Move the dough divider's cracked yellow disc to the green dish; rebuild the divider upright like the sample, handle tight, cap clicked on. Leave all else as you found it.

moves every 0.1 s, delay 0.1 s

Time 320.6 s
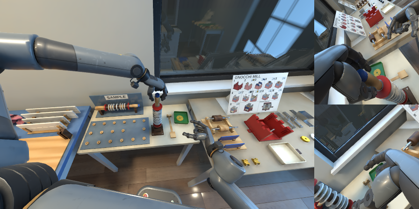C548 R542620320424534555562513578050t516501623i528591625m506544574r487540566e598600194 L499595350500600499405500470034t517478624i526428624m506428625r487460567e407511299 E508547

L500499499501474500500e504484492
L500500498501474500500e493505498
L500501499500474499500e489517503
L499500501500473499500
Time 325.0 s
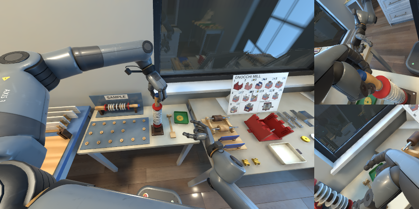C548 R542620320424534555562513578050t516501623i528591625m506544574r487540566e598599193 L498595350501600500431501572018t517471623i525436624m506436625r486458556e418535314 E508547

L500501501501559502500e552499513
L500500501501554502500
L500500500501544502500e531494503
L499500500501528502500e519488500
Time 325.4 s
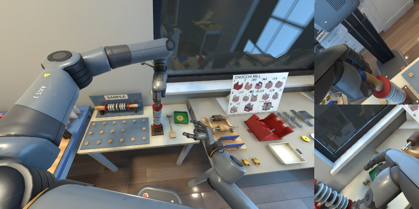C548 R542620320424534555562513578050t516501623i528591625m506544574r487540566e598599194 L498595350502600499510501599018t517471623i525436624m506436625r486458556e437537320 E508547

L498500501501512502500
Lt500479493i499510497m500513494r500499500
Lt500483495i499508498m500511495
L500500500
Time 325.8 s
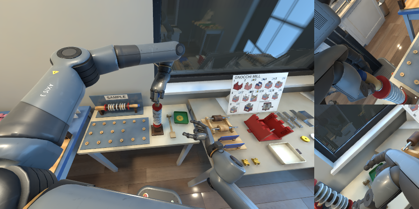C548 R542620320424534555562513578050t516501623i528591625m506544574r487540566e598599194 L498595351500600499535501594018t517471623i525436624m506436625r486457556e443535320 E508547

hold
Lt500487497i500505499m500508497
L500500500500499500500t500496499i500501499m500502499
L500501500500496500500t500500499i500499500m500499500
L499501500500488500500t500501500i500498500m500499500
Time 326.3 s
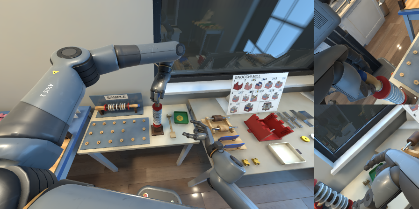C548 R542620320424534555562513578050t516501623i528591625m506544574r487540566e598599194 L498595351500600499533501594020t517473623i525436624m506436625r486457556e442535320 E508547

L499500500500477500500t500501500i500498500m500498500
L499500500500460500500t500502500i500497500m500498500e475496496
L499500500500447499500t501504500i500495500m500494500r500501502
L499499500500441499500r500502506e454490488
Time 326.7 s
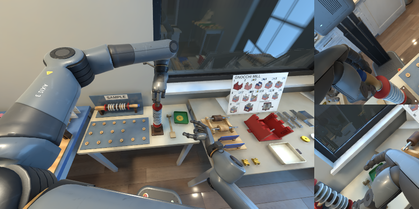C548 R542621320424534555562513578050t516501623i528591625m506544574r487540566e598599194 L498595350499600500488500599026t517475623i525433624m506433625r486457556e432534318 E508547

L499499499500441499500t500502500r500503506
L500498499500441499500r500502506e452484478
L501499499500442499500i500499500r500501505
L501499500500445499500e465477473
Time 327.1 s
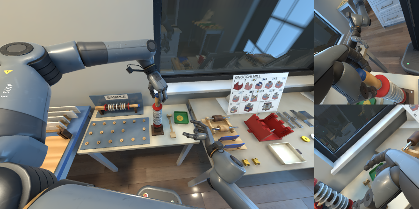C548 R542620320424534555562513578050t516501623i528591625m506544574r487540566e598599194 L498595350499600500415499553032t517478623i526429624m506428625r487460564e413527309 E508547

L500500499500450499500
L500499500501458499500e485473478
L501499499501467499500
L501499499501472499500e502474487
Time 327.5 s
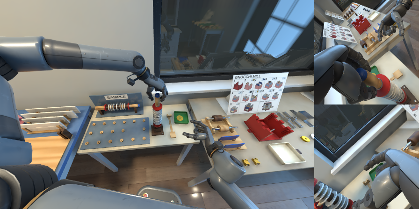C548 R542620320424534555562513578050t516501623i528591625m506544574r487540566e598599194 L498595351499600499401499486033t517478623i526429624m506428625r487460566e406516301 E508547

L501500500501474499500e508471488
L501500500501474499500
L500500499500474500500e500493495
L500500498500474500500e489512500
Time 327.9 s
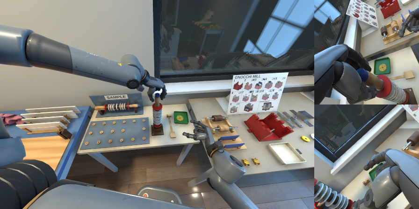C548 R542620320424534555562513578050t516501623i528591625m506544574r487540566e598599194 L498595351500600500414500449033t517478623i526429624m506428625r487460566e408508297 E508547

L499500500500473499500
L500499502500472499500
L501500501500463500500
L502501500500450500500
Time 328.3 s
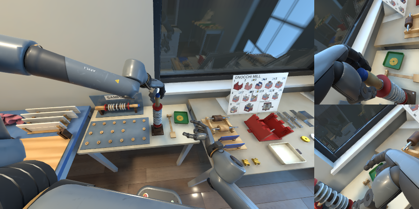C548 R542620320424534555562513578050t516501623i528591625m506544574r487540566e598599194 L498595350500600499437499422033t517478623i526429624m506428625r487460566e406512298 E508547

L502500500500443500500e536494520
L501499500500440500500
L501499501500440500500e554492520
L501500500500441501500
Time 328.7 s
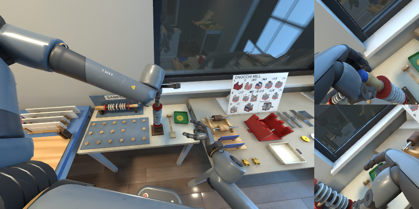C548 R542620320424534555562513578050t516501623i528591625m506544574r487540566e598599194 L498595351501600499514499401033t517478623i526429624m506428625r487460566e419511306 E508547

L500500499500445501500e549500513
L500501499499451501500
L500500499499468501500
L500500498499487501500
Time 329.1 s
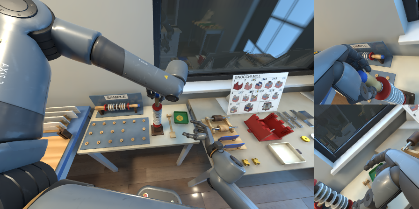C548 R542620320424534555562513578050t516501623i528591625m506544574r487540566e598599194 L498595351500600500585500448033t517478623i526429624m506428625r487460566e440511312 E508547

hold
hold
L500500500500500500500m500501500
Lt500496500i500504500m500505500
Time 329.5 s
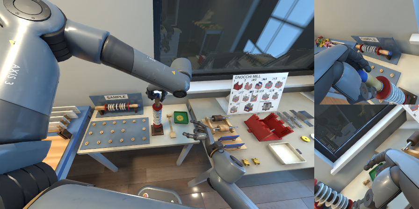C548 R542620320424534555562513578050t516501623i528591625m506544574r487540566e598599194 L498595351500600500588500452033t517478623i526429624m506428625r487460566e442512312 E508547

hold
Lm500505500
Lt500497501i500504501m500505500
Lt500497501m500505500
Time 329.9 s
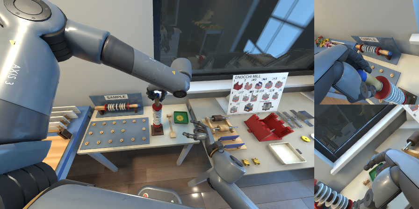C548 R542620320424534555562513578050t516501623i528591625m506544574r487540566e598599194 L498595351500600500588500452025t517475623i525432624m506434625r487460566e441512312 E508547

Lt500501500i500505500m500501500
Li499507499
Li499507499
L500500500500510500500t501488498i500504499m500505498
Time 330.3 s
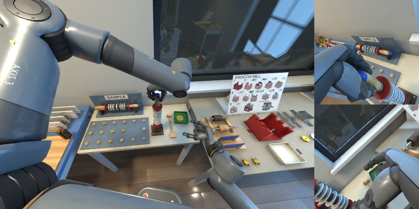C548 R542620320424534555562513578050t516501623i528591625m506544574r487540566e598599194 L498595351500600500588500452023t517476624i525438625m506435625r487460566e441511312 E508547

L500500500500525500500t502477494i500506497m500510496r500500498
L500500500500541500500m500508497r500500497e470493492
L499500499500553500500t501479494i499509497m500510496
L499500499500558500500t501477493i499511497m500512495r500500497e449500484
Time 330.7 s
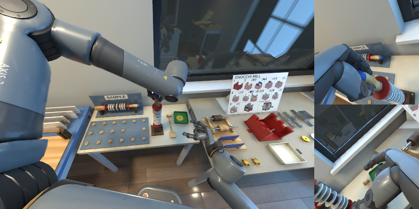C548 R542621320424534555562513578050t516501623i528591625m506544574r487540566e598599194 L498595351500600500566500425019t517472623i525438624m506436625r487460564e434510311 E508547

L499500499500559499500t502475491i499512496m500513494r500500497
L499500499500560499500t502472490i499513496m500515494e448509478
L499500499500560500500r500500497
L499500499501553500500
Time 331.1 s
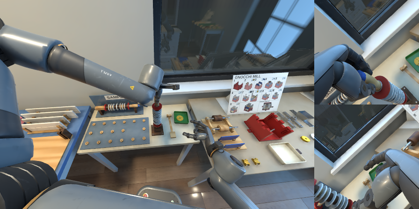C548 R542620320424534555562513578050t516501623i528591625m506544574r487540566e598599194 L499595350499600499474499404018t517472623i525438624m506436625r487460561e409513301 E508547

L499500500501541499500i499513495r500499497e487495487
L499500501499534499500
L500500501499532500500
L500500502500530500500m500515493r500499499
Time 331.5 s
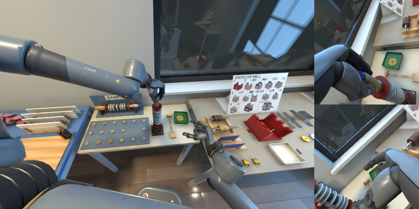C548 R542620320424534555562513578050t516501623i528591625m506544574r487540566e598599194 L498595350499600500427499432018t517472624i525439624m506436625r487459558e406511297 E508547

L500500502500527500500e497512505
L499500501500528500500e490529510
L498500500500529500500e491534512
L499500500500533500500
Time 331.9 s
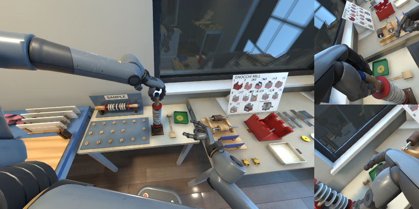C548 R542620320424534555562513578050t516501623i528591625m506544574r487540566e598599194 L498595350500600500403500474018t517472624i525439624m506436625r487458557e404518301 E508547

L500500500500539500500
L500500500500544501500
L500500500500550501500
L500500500500557501500e540522528
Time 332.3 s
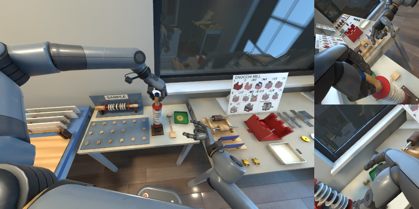C548 R542620320424534555562513578050t516501623i528591625m506544574r487540566e598599194 L498595350500600500406500534018t517472624i525439624m506436625r487458557e411530309 E508547

L500500500500559501500
L500500500500560501500e552512522
L500500500500560502500
L500500501501558502500e547506511
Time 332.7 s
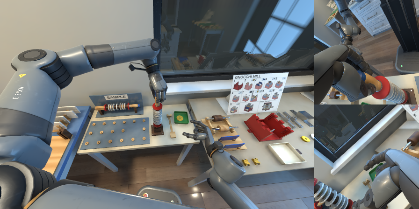C548 R542620320424534555562513578050t516501623i528591625m506544574r487540566e598599193 L498595350502600500457501590018t517472624i525439624m506436625r487458557e426535317 E508547

L500500501501550502500e538499506
L500500500501539502500e528491502
L499500500501522502500
Lt502474491i499510497m500514494r500499499
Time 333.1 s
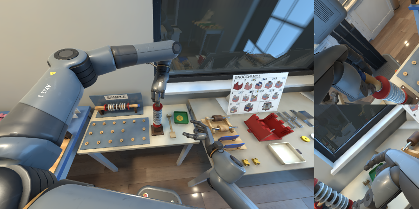C548 R542620320424534555562513578050t516501623i528591625m506544574r487540566e598599194 L498595350501600499532500595018t517472624i525439624m506436625r487458557e442535320 E508547

Lt501477492i499509497m500512494
Lt501480494i500507498m500511495
hold
L501500500500500500500
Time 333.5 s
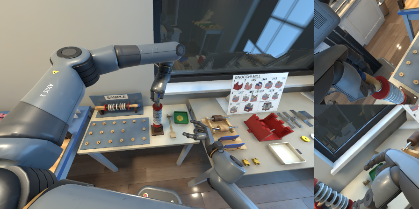C548 R542620320424534555562513578050t516501623i528591625m506544574r487540566e598599194 L498595351500600500535500594018t517472624i525438624m506436624r486457556e443535320 E508547

Lt501485496i500506498m500509497
L500500500500499500500t500495499i500502499m500503499
L499500500500496500500t500501500i500499500m500499500
L499500500500488500500t500501500i500499500m500499500e495496499
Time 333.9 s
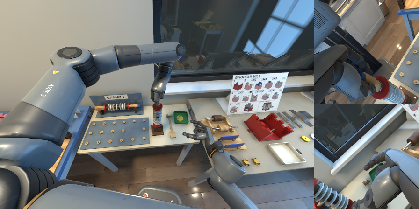C548 R542620320424534555562513578050t516501623i528591625m506544574r487540566e598599194 L498595351500600500534500594019t517473624i525438624m506436625r486457556e443535320 E508547

L500500500500478500500t500501500i500498500m500498500
L500500500500463500500t500502500i500497500m500498500
L499500500500448499500t500505499i501493500m500495499r500501502e463496494
L499500500500442499500i501493500m500494499r500501505
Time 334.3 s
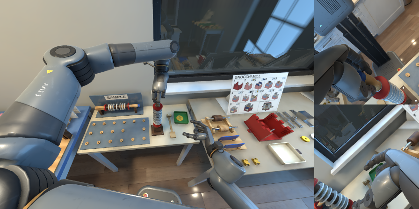C548 R542620320424534555562513578050t516501623i528591625m506544574r487540566e598599194 L498596350499600500490500600025t516476624i525435624m506433625r486457556e433533318 E508547

L499499500500441499500t500502500m500496500r500502508e451487483
L499499499500441499500
L500498499500441499500r500501505e455480474
L501499499500445499500m500501500r500500503
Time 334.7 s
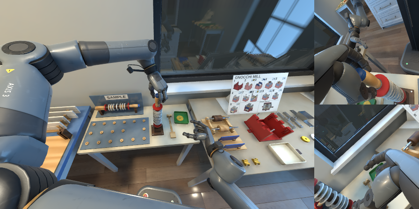C548 R542621320424534555562513578050t516501623i528591625m506544574r487540566e598599194 L498596351499600500417499555034t516479623i526429624m506428624r487460564e414527310 E508547

L501499500500449499500e475473474
L500499499501457499500r500500501
L501499499501466499500
L501500499501472499500e501474486
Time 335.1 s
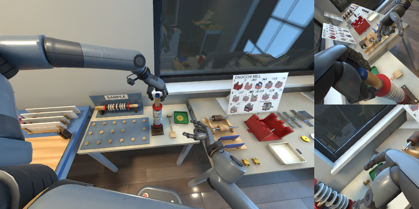C548 R542620320424534555562513578050t516501623i528591625m506544574r487540566e598599194 L498595351499600499401499488033t516479624i526429624m506429624r487460566e407516301 E508547

L500500500501474499500
L500499500501475499500e506478490
L501500499500475500500e499494495
L501501498499473500500e490512501
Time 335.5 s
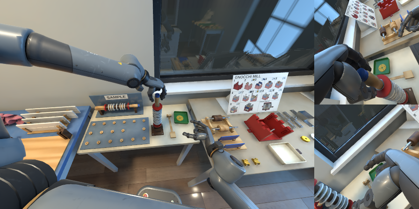C548 R542620320424534555562513578050t516501623i528591625m506544574r487540566e598599194 L498595351500600500413500451033t516479624i526429624m506429624r487460566e408508297 E508547

L500500500500472499500
L500499502501472499500
L501500501500464500500
L501500500500451500500
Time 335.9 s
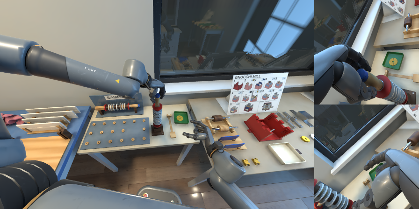C548 R542620320424534555562513578050t516501623i528591625m506544574r487540566e598599194 L498596350500600499436499423033t516479624i526429624m506429624r487460566e406512298 E508547

L502500500500443500500e534496520
L502500500500441500500
L501500501500441500500e552492520
L500500500500440501500
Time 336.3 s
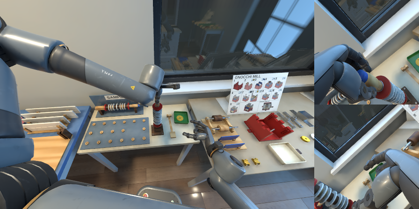C548 R542620320424534555562513578050t516501623i528591625m506544574r487540566e598599194 L498595351501600499511499401033t516479624i526429624m506429624r487460566e418512306 E508547

L500500499500445501500e549500513
L500500498499450501500
L500499499499466501500
L500500499499485501500
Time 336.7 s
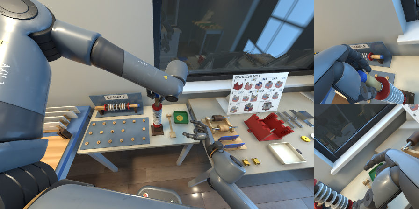C548 R542620320424534555562513578050t516501623i528591625m506544574r487540566e598599194 L498595351501600500584500446033t516479624i526429624m506429624r487460566e440512312 E508547

hold
hold
Lt500499500
Lt500495500i500504500m500505500
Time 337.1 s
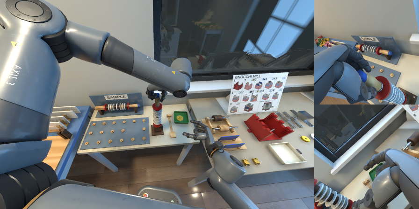C548 R542620320424534555562513578050t516501623i528591625m506544574r487540566e598599194 L498595351500600500588500453033t516478624i526429624m506429624r487460566e441512313 E508547

hold
Lt500495500i500504500m500505500
Lt500495500i500504500m500505500
Li500504500m500505500
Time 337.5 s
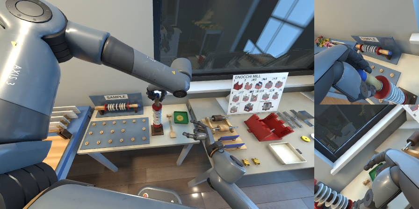C548 R542620320424534555562513578050t516501623i528591625m506544574r487540566e598599194 L498595351500600500588500452024t516474624i525433624m506434625r487460566e441512313 E508547

Lt500501500i500504500m500500499
Lm500499499
Lt502487497i500504499m500506498r500500499
L500500500500509500500t503476493i499508498m500511497r500500497
L500500500500524500500t502481495i500506498m500509498e484494495
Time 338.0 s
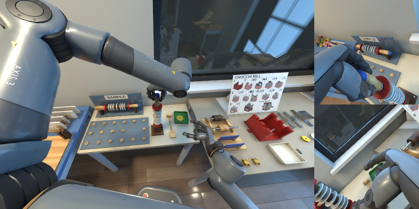C548 R542620320424534555562513578050t516501623i528591625m506544574r487540566e598599194 L498595351500600500585500448019t517472624i525436625m506436624r487460565e440512312 E508547

L499500500500539500500t501481494i499508497m500509497r500500497
L499500499500551499500t501478493i499510497m500511496r500500497
L499500499500557499500t502476491i499511496m500512495e449500485
L499500499501560500500t502473490i499513496m500513494r500500497
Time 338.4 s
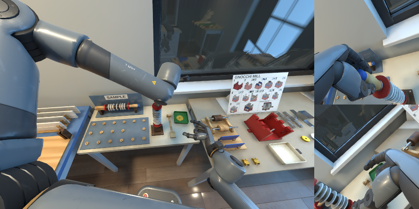C548 R542620320424534555562513578050t516501623i528591625m506544574r487540566e598599194 L498595351500600499532499405019t517471623i525436624m506436625r487460561e424511308 E508547

L500500499501561500500t502472490m500514494e448507478
L500500499500560500500r500499497
L499500499500552499500
L499500500500542499500e485496486
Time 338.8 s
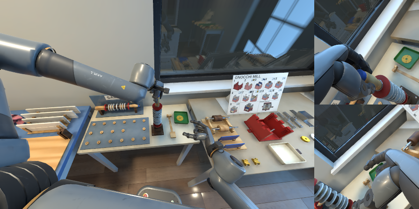C548 R542620320424534555562513578050t516501623i528591625m506544574r487540566e598599194 L498596350499600500448499414018t517471623i525436624m506436624r487459558e406514300 E508547

L499500501499536499500r500499499
L500500501499533500500
L500500502500530500500
L500500501501529500500e498510505
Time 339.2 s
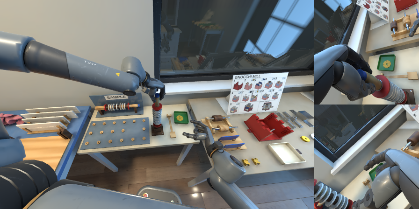C548 R542620320424534555562513578050t516501623i528591625m506544574r487540566e598599194 L498596350500600499413499450018t517471624i525436624m506436624r487458557e407510297 E508547

L500500500500528500500e492527510
L499500500500528500500e492534512
L498500501500534500500
L499500500500540501500
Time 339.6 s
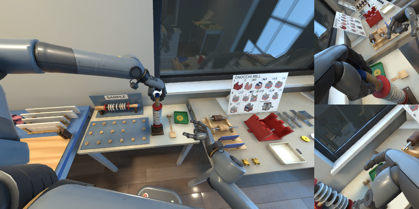C548 R542620320424534555562513578050t516501623i528591625m506544574r487540566e598599194 L498595350500600500400500494018t517471624i525436624m506436624r487458557e404522302 E508547

L501500500499545501500
L501500500499552501500e531523526
L500500500500558501500
L500500500500560501500e548516525
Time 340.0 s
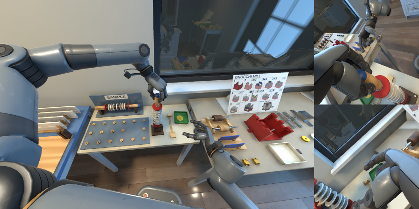C548 R542620320424534555562513578050t516501623i528591625m506544574r487540566e598599194 L498595350501600500423500564018t517471624i525436624m506436624r487458557e416532312 E508547

L499501500500560501500
L500501500500560501500e552508516
L500500501501558502500
L500500501501549502500t501473490r500499499e536500505
